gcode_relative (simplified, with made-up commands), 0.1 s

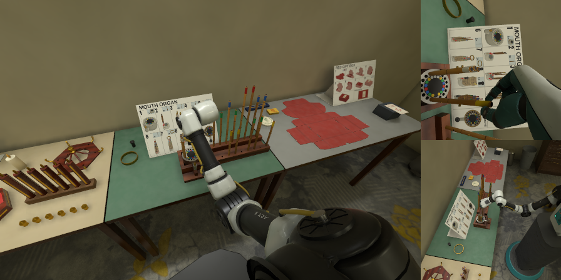R 598 -302 256, 25 -43 -87, 86 50 0, 2, tips 16 34 125, 16 58 126, 7 43 68, -10 42 60, -22 41 55. Base. Head -32 44. Camera 62 -47 762, 61 -38 -70, -53 -85 0

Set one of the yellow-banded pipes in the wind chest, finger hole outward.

G91 G1 X-0.6 Y0.1 Z0.0 A0.0 B0.0 C0.0 S8.6
M100 (thumb) -0.9 -1.5 0.2
M100 (index) -0.9 2.6 0.1
M100 (middle) 0.0 0.0 1.9
M100 (ring) 0.2 -0.4 1.7
M100 (little) -0.3 0.0 1.0
